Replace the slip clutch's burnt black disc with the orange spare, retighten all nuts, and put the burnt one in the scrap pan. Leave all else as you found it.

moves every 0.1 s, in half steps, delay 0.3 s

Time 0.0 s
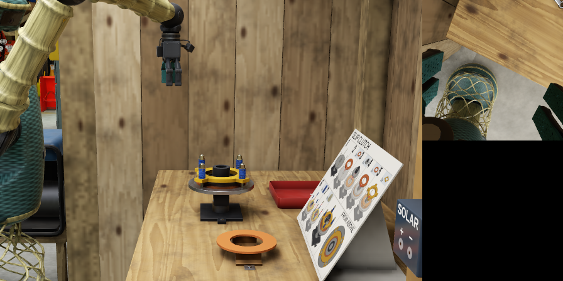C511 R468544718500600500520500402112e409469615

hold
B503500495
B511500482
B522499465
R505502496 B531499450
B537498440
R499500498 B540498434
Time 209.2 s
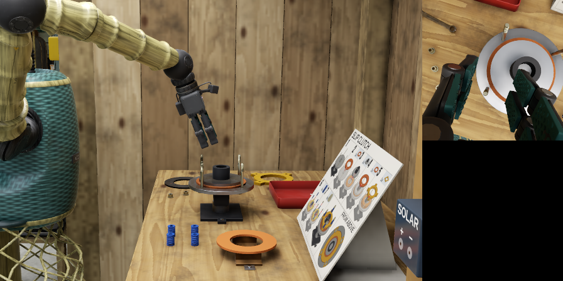C511 R500576640537592513505512401047e395489553

R534522382e477554453
R533524383e483550459
R534526385e484550464
R533530386e489548467
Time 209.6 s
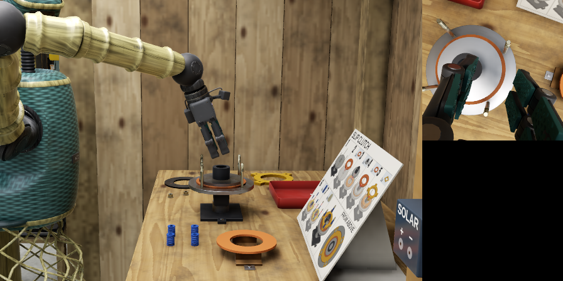C511 R507578614537592514505513401047e388501540

R533536386e492548470
R534540387500500500500
R533544389
R531548393
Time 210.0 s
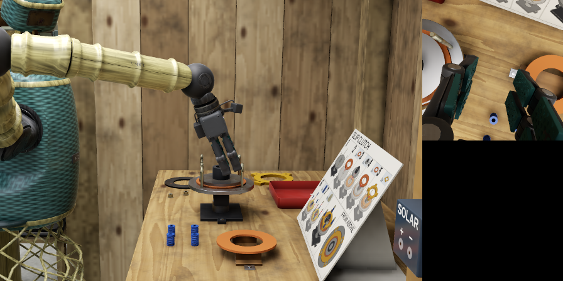C511 R514584589537592514505513401047e385513532

R531552396e507544483
R529562403499502498500
R524570415
R515564447
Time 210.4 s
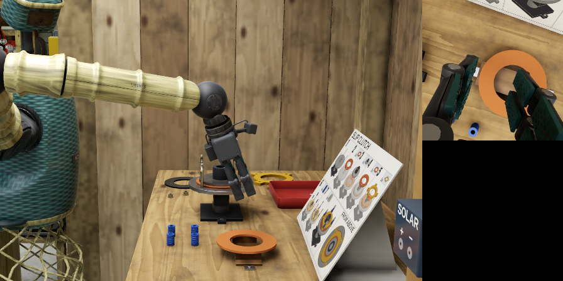C511 R521593565536592515505514401047e385521527

R506552476
R503528495499500498500
hold
R500498503
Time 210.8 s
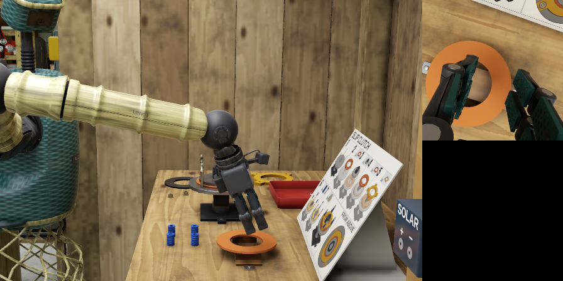C511 R526607547537592515505514401047e388530525

hold
hold
hold
hold
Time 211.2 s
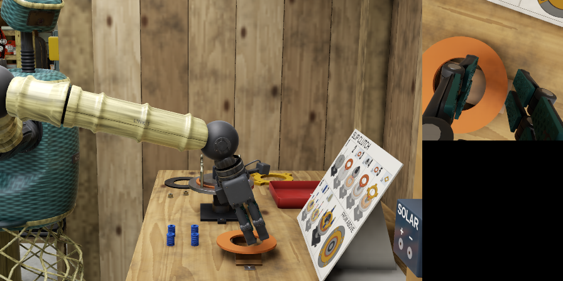C511 R526611546537592514505513401047e389531525

R501498504
hold
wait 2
R498508491
R495518483
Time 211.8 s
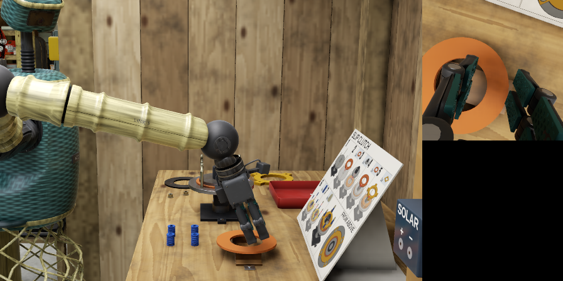C511 R527611546537592514505513401047e389531525

R497524484e496518493
R499524493
R500522500
R500518503
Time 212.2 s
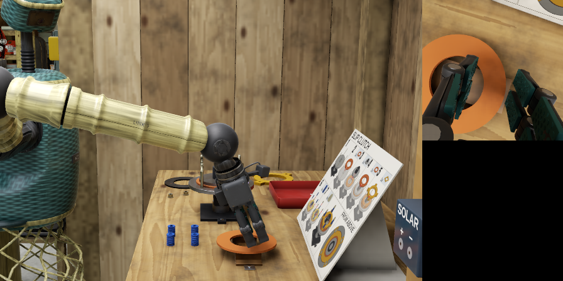C511 R526613545537592514505513401047e389532524

R500510503
R498504501
hold
hold
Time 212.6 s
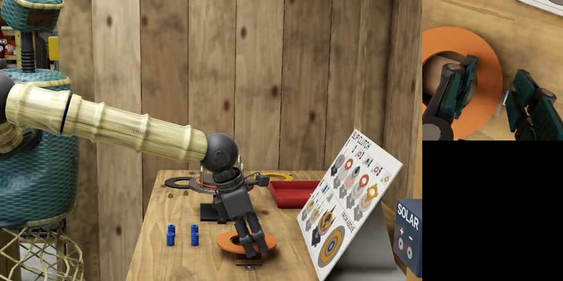C511 R526618544537592514505513401047e389534524

R501498502500502500460
R501498502500502500460
R500498503500500500460
R498498501500500500490
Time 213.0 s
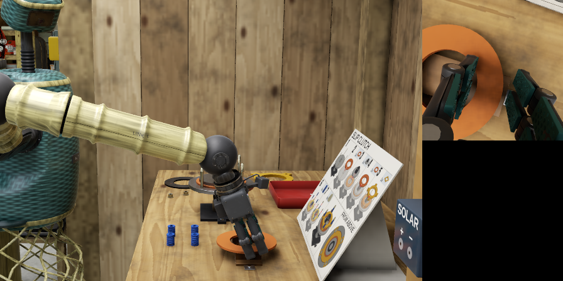C511 R526619544537592514505513401047e389534523

R498498501500500500490
R500498500500500500490
hold
R500498503
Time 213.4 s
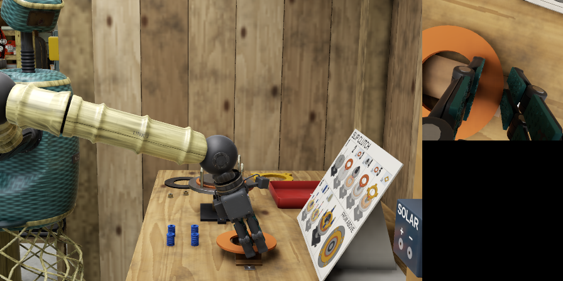C511 R526619544537592514504513401032e389534524

hold
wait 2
R498474501
R498446504
R498420515e486480502
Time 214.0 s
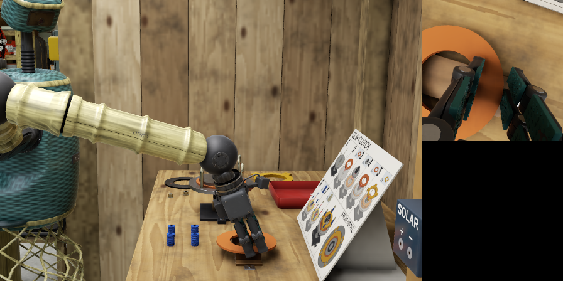C511 R526619544537592514504513401032e389534524

R495408528
R491408545
R488418559
R486426571e492466512
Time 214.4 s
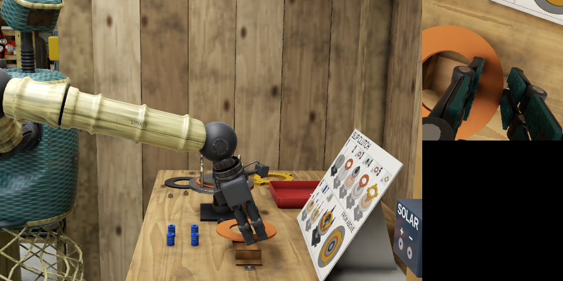C511 R526609545538592514504513401032e387531524

R483436581e496468514
R484446588e499464517
R484450591e503462519
R481458594e504464520
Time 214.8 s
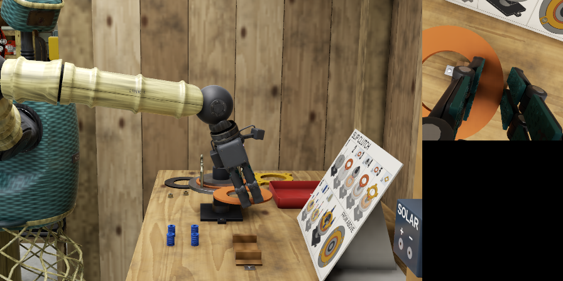C511 R523591556538592514504513401032e385523526

R481464597e507462523
R482472598e511462525
R481476599e512462526
R479482601e515462529
